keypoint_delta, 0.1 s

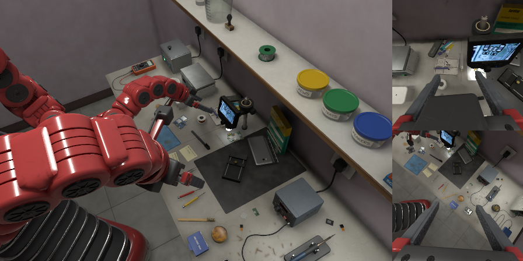R -74 486 292, 21 91 37, 89 -1 -46, 80. L -32 797 811, 56 76 33, 51 0 -86, 76. Camera 975, -6 76 64, 100 8 0

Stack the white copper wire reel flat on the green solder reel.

R500500500500500500500500500 L480557519501500508497498505
